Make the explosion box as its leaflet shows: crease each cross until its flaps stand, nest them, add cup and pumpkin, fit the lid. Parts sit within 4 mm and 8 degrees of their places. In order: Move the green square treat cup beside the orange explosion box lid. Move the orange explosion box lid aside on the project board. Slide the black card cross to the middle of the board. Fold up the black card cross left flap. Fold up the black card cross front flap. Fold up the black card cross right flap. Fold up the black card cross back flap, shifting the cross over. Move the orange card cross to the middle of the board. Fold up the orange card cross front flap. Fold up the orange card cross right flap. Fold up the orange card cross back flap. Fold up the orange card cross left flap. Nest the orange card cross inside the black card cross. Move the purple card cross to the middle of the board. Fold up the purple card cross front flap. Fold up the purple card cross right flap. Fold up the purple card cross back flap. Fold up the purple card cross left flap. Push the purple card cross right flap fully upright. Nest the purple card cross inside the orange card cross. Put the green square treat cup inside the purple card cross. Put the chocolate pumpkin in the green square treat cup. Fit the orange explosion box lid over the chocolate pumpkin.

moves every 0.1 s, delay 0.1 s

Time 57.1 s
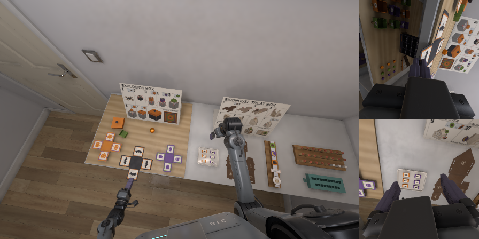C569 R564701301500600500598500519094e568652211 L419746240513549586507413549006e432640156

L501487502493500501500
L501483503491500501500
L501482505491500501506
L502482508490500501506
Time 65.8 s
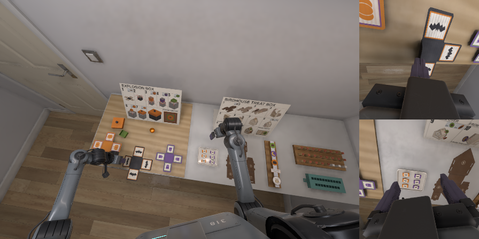C569 R564701301500600500598500519094e568652211 L409728268524597497596476485000e396635201

hold
hold
hold
hold
hold
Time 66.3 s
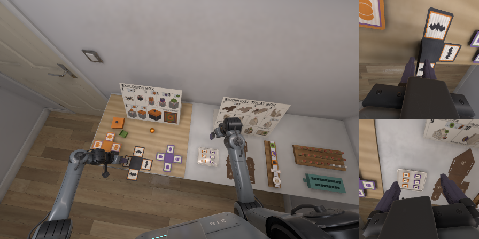C569 R564701301500600500598500519094e568652211 L409728268524597497596476485022e396635201

L500499500
L500491500e494496499
L500484499500497500500e487490495
L502486491501486499500e484487480
L507492482502475497500e490490461
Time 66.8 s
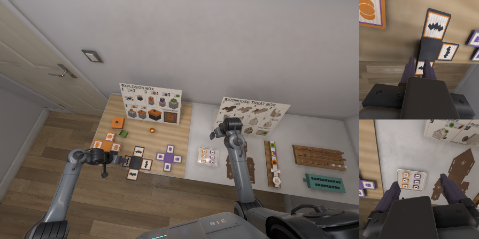C569 R563701302500600500598500519094e568652211 L409723268524597498596476489022e391632198

L511499475503467496500
L510502474503463495500
L509503473503462495500
L509503474504462496500
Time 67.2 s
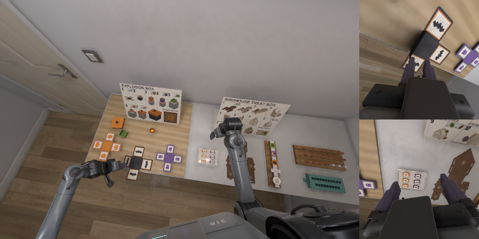C569 R564701301500600500598500519094e568652211 L413723258527595513591470530022e392630180

L509503474504462496500
L508503473504462496500
L507504473504462496500
L507507473506463495500
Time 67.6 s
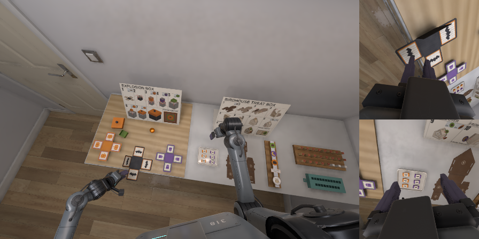C569 R563701301500600500598500519094e568652211 L416724245518592534552462576022e410628150

L505518476514469492500
L503529480523478492500
L501534485527488494500
L500535490529496496500
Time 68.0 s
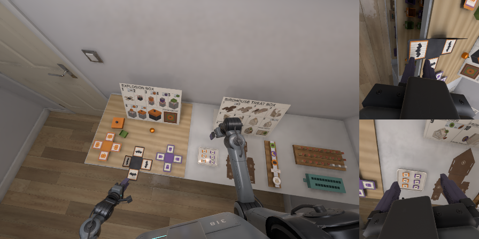C569 R564701301500600500598500519094e568652211 L418731236511582556515443581022e427627140

L500531498527500497500
L502525506521500497500
L502515513513500498500
L503507517506500499500
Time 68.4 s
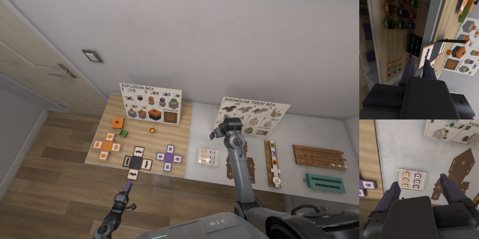C569 R564701301500600500598500519094e568652211 L418746235513553584508415552022e429638153

L502502513
hold
hold
L500500500500500500478
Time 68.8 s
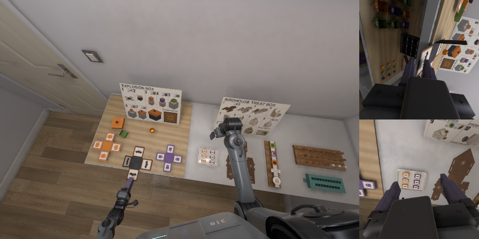C569 R564701301500600500598500519094e568652211 L419746239513550586507413549022e429639156

L500500500500501500500
L500500499499501501500
hold
hold
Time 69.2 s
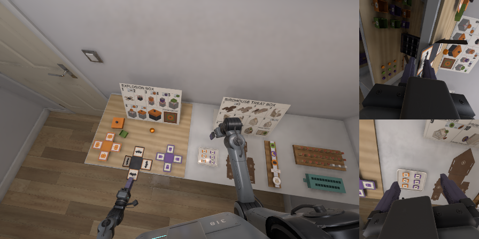C569 R563701301500600500598500519094e568652211 L419746239513550585508414550022e429639156

hold
hold
hold
hold
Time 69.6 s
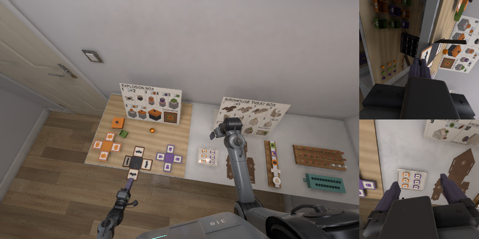C569 R563701301500600500598500519094e568652211 L419746239513550586508413549006e429639155

hold
L500495500496500501506
L501487501493500501500
L501483503491500501500
L501482506490500501506
